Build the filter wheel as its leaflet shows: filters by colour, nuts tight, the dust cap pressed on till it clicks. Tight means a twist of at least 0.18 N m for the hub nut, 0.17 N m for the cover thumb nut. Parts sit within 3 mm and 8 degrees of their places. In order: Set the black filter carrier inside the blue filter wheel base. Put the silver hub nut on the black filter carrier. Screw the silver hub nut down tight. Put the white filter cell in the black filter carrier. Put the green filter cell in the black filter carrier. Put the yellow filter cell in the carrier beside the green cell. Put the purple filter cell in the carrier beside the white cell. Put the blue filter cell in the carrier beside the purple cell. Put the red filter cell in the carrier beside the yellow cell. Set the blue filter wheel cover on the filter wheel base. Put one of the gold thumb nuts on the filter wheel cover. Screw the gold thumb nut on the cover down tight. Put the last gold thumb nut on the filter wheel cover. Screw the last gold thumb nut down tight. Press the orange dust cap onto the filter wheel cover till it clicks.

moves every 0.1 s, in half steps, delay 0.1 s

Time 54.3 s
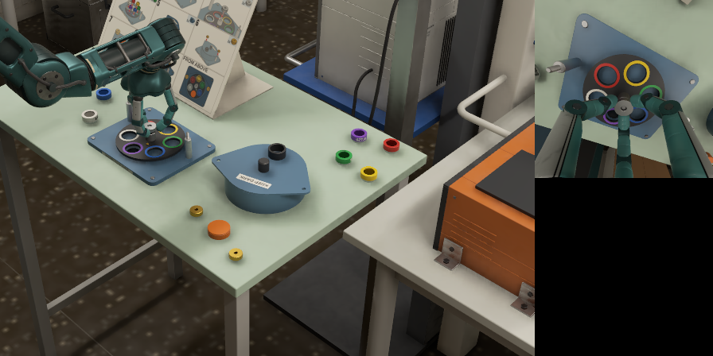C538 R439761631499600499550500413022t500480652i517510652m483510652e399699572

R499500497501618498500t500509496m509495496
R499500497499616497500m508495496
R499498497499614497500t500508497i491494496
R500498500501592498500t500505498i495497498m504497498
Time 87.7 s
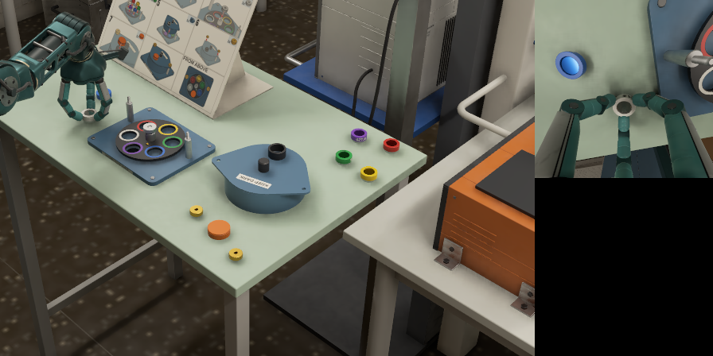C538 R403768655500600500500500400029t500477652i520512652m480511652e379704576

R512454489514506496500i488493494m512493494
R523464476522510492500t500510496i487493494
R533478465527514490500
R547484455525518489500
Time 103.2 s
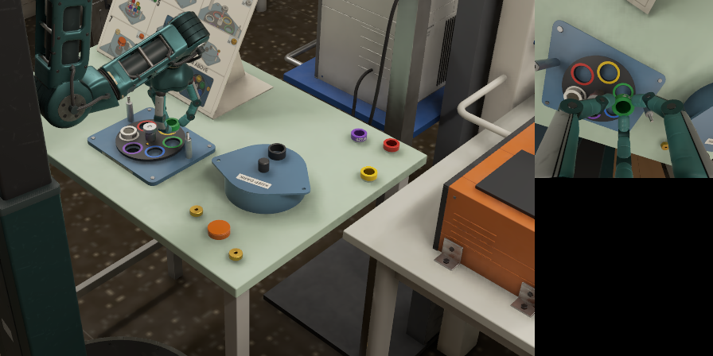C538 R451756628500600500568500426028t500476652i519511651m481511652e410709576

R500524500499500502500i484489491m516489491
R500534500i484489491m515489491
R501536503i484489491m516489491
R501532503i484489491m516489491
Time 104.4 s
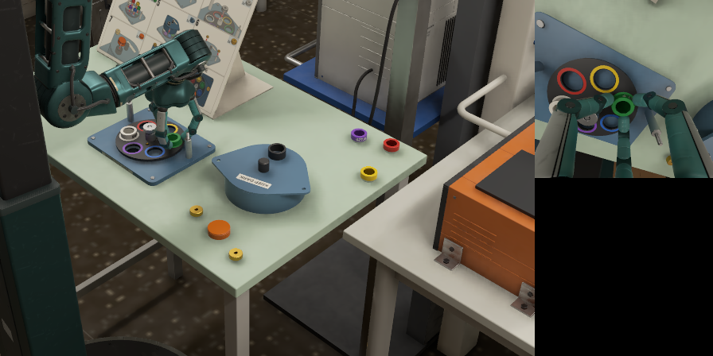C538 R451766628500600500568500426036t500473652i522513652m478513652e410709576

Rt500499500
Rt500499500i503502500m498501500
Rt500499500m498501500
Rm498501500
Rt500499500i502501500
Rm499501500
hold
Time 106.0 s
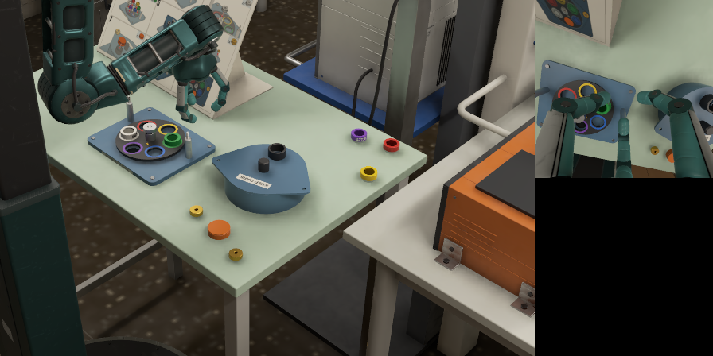C538 R471747631514598514552504415046t500469652i527516652m473516652e414710583

R602484486518530485500
R598492472518532485500
R596500461517534489500
R596508454513536492500
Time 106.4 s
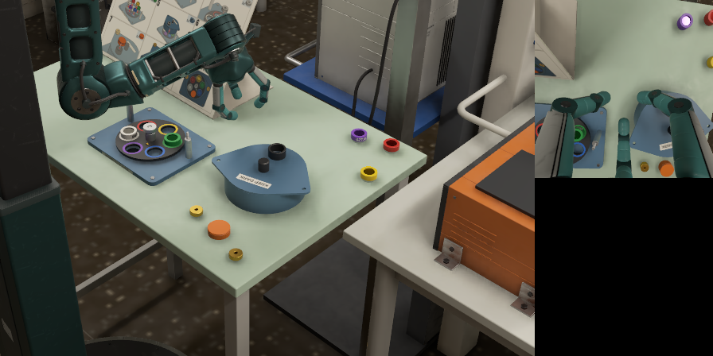C538 R492745626527594522532512406046t500469652i527516652m473516652e420711587

R600514456510536497500
R603516459506536500500
R606518462502538507500
R606518466500536513500
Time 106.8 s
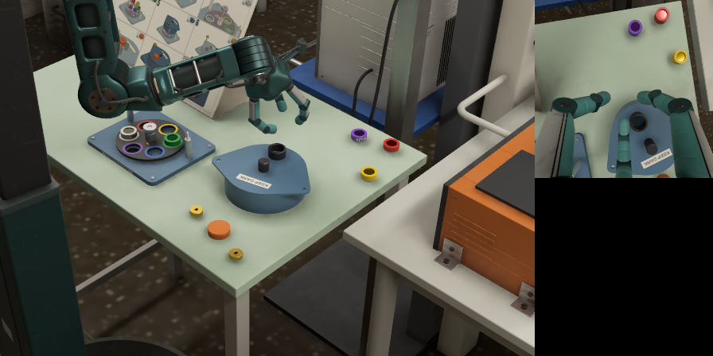C538 R513748617531593519506518402046t500469652i527516652m473516652e432711588

R603516471498534518500
R598514474495534520500
R592512476493532521500
R588514477492530523500
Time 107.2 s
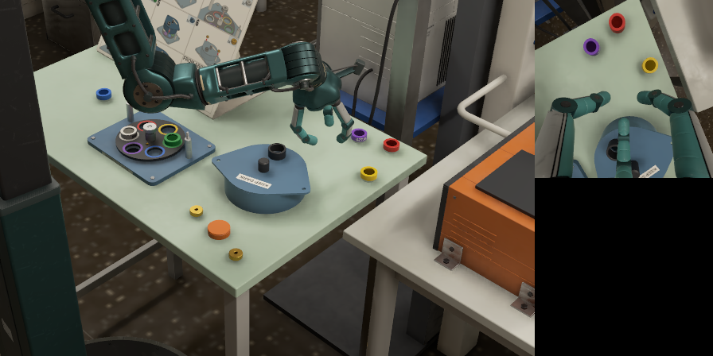C538 R534752611521597510480514403046t500469652i527516652m473516652e453706588

R582518475494530525500
R574524474494528523500
R555532481494524519500
R536538487492520516500
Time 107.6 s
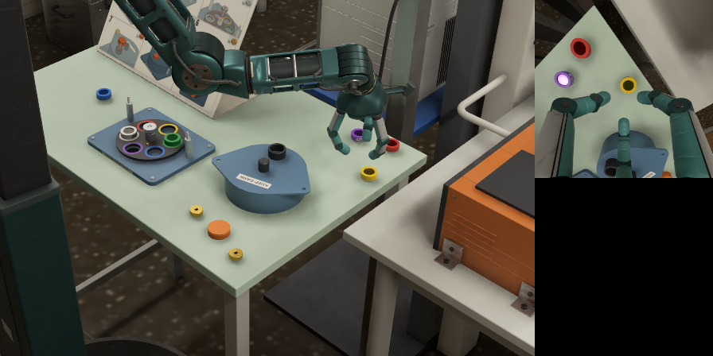C538 R549757606505600503460505409046t500469652i527516652m473516652e473696588

R517534493494512511500
R505522497497506503500
R498510499500502500500
hold
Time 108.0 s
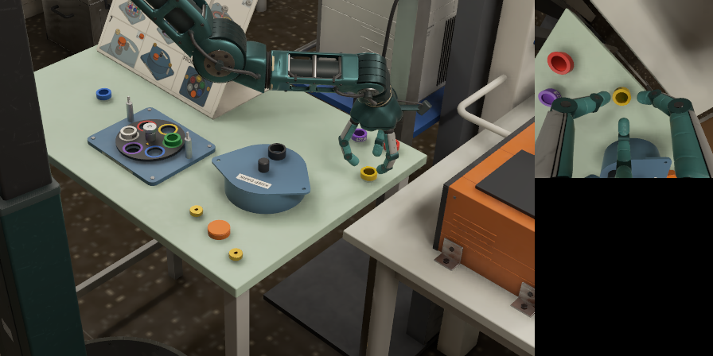C538 R551762605499600500454500411046t500469652i527516652m473516652e478692588

R500500500
hold
R499504502
R499512504
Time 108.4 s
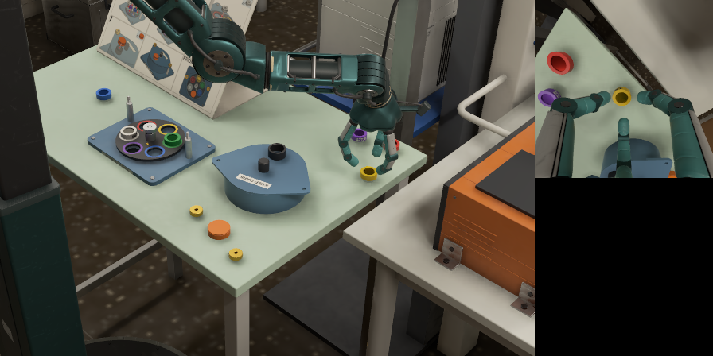C538 R551762605500600500454500411046t500469652i527516652m473516652e478692588

R497522508
R497528508
R499530504t500501500i498499500m502499500
R500524500m503498499
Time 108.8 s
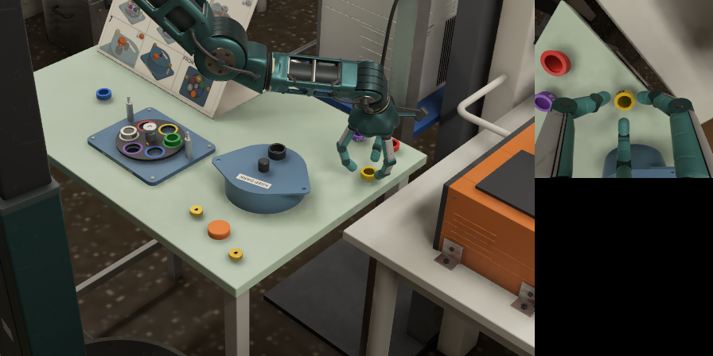C538 R551768607500600500454500411046t500469652i527515652m473516652e480691589

R501514498t500508498i489494496m511494496
Rt500502500i499499500m502499500
Rt500505499i493496498m506496499
Rt500504499i494497499m505497499
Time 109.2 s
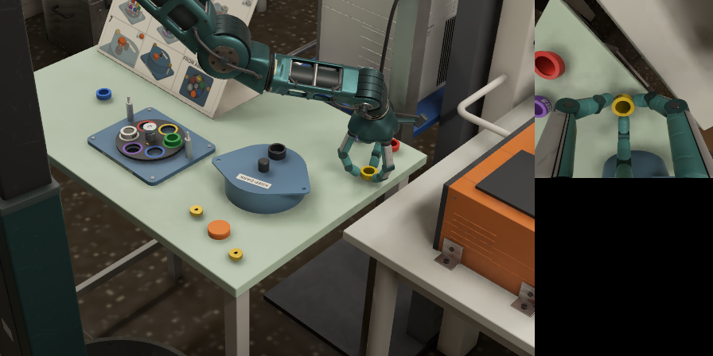C538 R551769606500600500454500411034t500473651i521512651m478512651e480690589

Rt500510496i487492494m513492494
Rt500517493i479488489m521488489
Rt500520491i476486486m524486486
hold
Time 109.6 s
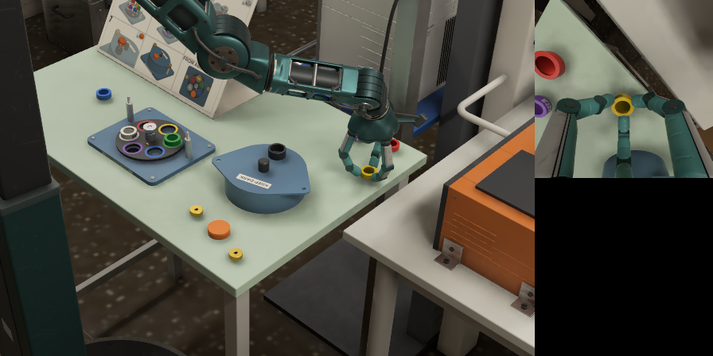C538 R551769606500600500454500411028t500476651i518511650m481511650e480690589

hold
R499482502501498498500
R497462503501496496500
R482448504503488491500
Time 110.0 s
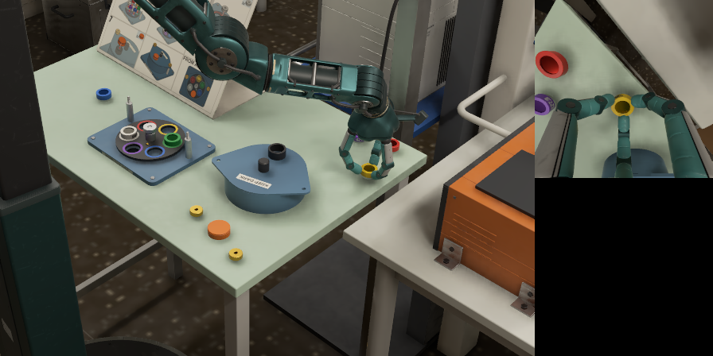C538 R551766607501600501455501411028t500476651i518511650m482511650e478692589

R463446509506480483500
R442454514507474479500
R430462519508472477500
R421470522508470477500
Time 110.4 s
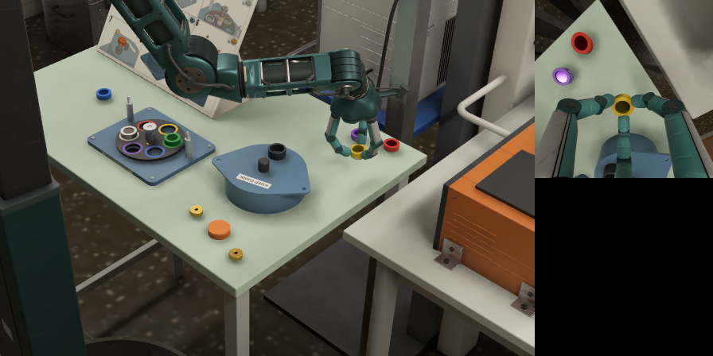C538 R541756609515599507471511405028t500476651i518510650m482511650e461703588

R418476525508470477500
R413478525507468479500
R411478527506468481500
R404480529504466482500
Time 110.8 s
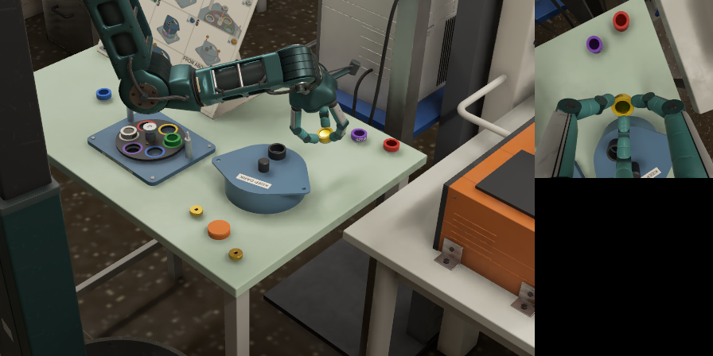C538 R523750615528595516495518402028t500476651i518510650m482511650e441709588

R399484531503466486500
R396492532501466490500
R395498534497466495500
R397506535494466498500
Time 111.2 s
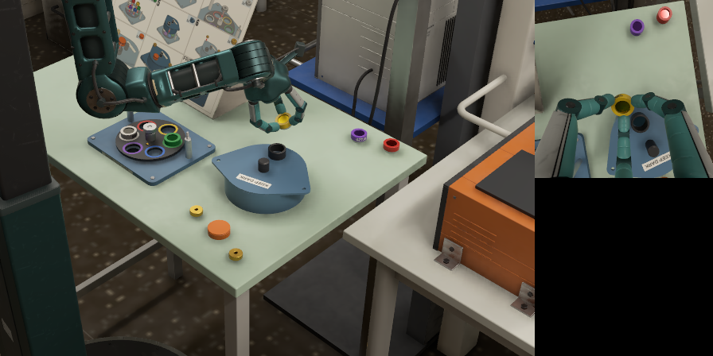C538 R502748622531592524521518404028t500476651i518510650m482511650e423711587

R399512536490466503500
R399516536487468506500
R399514536486468510500
R401512536483468511500
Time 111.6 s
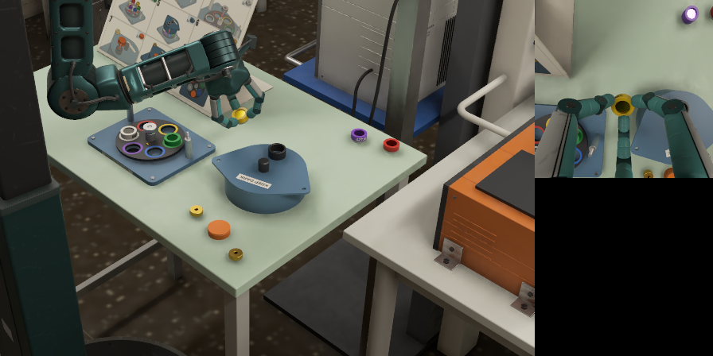C538 R480751629523595522543510410028t500476651i518510650m482511650e412710584

R404508535483468513500
R406504534481470513500i478486486m522486487
R409502532480472514500
R416506531480472514500
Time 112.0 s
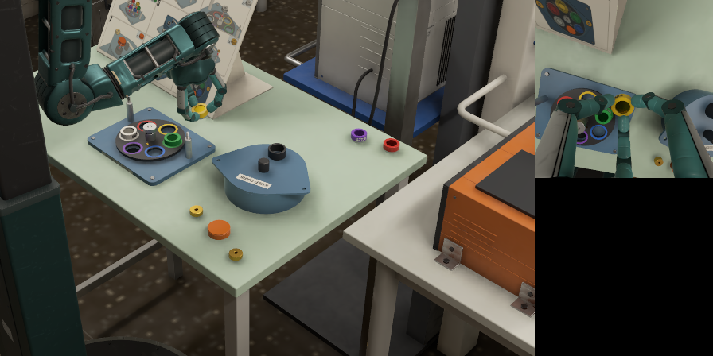C538 R460752636511599511561503421028t500476651i518511650m481511650e411709578

R427512528482474515500i478486486m522486487
R449526521485478514500i478486486m522486487
R470536513488484511500i478486486m522486487
R488532504494490506500i478486486m522486487
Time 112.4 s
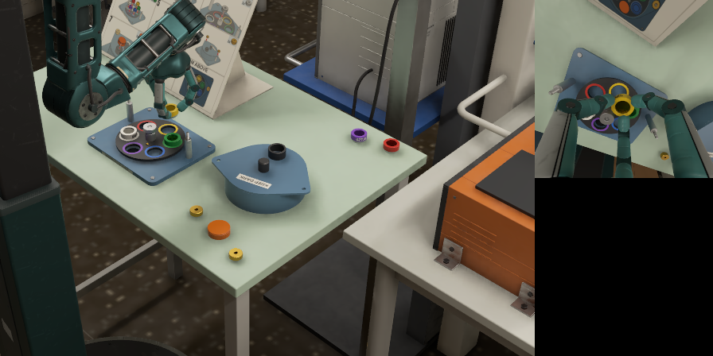C538 R448757640501600500573499431028t500476651i518511650m481511650e417710579

R497522501499496504500i478486486m522486487
Ri478486486m522486487
R500502500i478486486m522486487
Ri478486486m522486487
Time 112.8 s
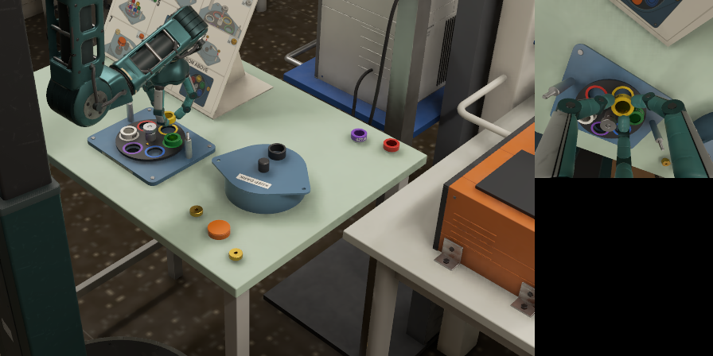C538 R448760640500600500574500433028t500476651i518511650m481511650e417710579

R500500500i478486486m522486487
Ri478486486m522486487
Ri478486486m522486487
R500502500i478486486m521486487
R500510500i478486486m521486487
R500518500i478486486m521486487
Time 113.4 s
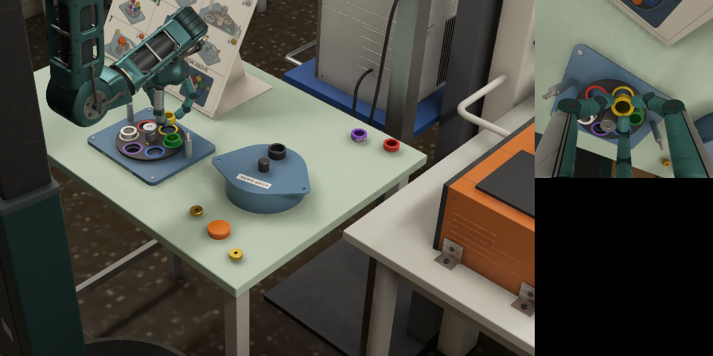C538 R448761640500600500574500433028t500476651i518511650m481511650e417710579

R500522500i478486486m521485487
R500522500i478486486m521485487
R500516500i478486486m521485487
R500512500t500515493i483489490m517489490
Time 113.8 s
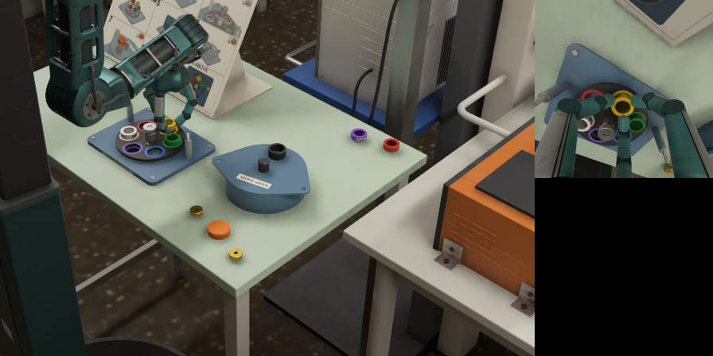C538 R448765640500600500574500433028t500476651i518511650m481511650e417710579

Rt500505498i494496497m506496497
Rt500499500i501500500m499500500
R500500500t500499500
Rt500498500i501501500m499501500
hold
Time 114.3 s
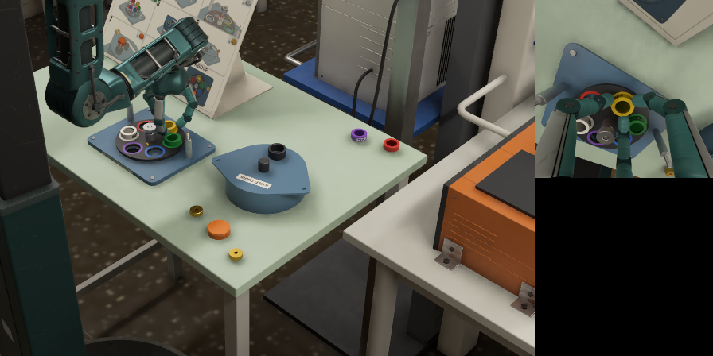C538 R448766640500600500574500433032t500474651i520512651m480512651e417710579

hold
hold
Rt500501500
hold
hold
Rt500501500
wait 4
Rt500501500
Rt500502499
hold
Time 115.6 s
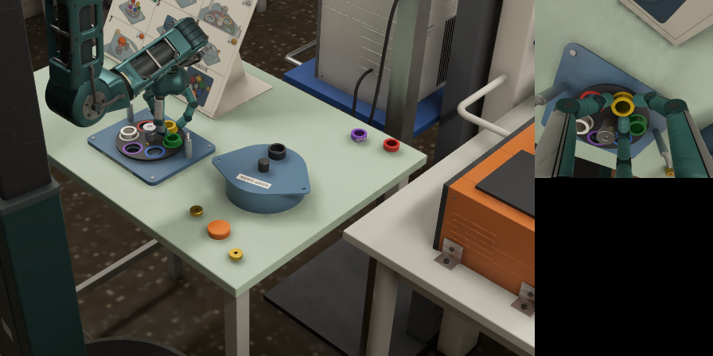C538 R448766640500600500574500433033t500474651i521512651m479512651e417710579

hold
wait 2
Rm500500499
hold
hold
